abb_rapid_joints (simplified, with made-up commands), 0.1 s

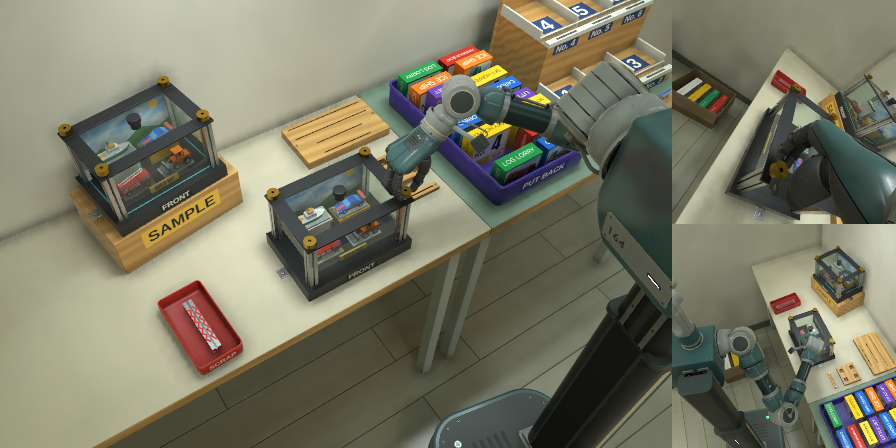R joints -45 15 57 125 68 -71 -39, 205 -427 190, 2 0 -100, 99 10 2, 18, tips 15 29 124, 24 62 126, 6 62 125, -10 43 56, -22 42 51. Torso joints 849. Base. Camera 642 319 1130, -22 -59 -78, -93 36 0
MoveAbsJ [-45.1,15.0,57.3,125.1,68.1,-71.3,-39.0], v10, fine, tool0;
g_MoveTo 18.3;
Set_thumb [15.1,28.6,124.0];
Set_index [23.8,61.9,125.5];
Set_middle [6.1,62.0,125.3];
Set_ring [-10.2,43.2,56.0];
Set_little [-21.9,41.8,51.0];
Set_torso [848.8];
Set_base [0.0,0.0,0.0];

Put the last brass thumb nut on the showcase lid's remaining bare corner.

MoveAbsJ [-45.0,14.9,56.9,125.2,67.7,-71.2,-38.9], v20, fine, tool0;
g_MoveTo 3.1;
Set_thumb [16.2,39.4,121.1];
Set_index [22.5,54.9,123.5];
Set_middle [5.9,57.0,123.0];
Set_ring [-10.4,43.5,55.9];
Set_little [-21.3,41.1,51.3];
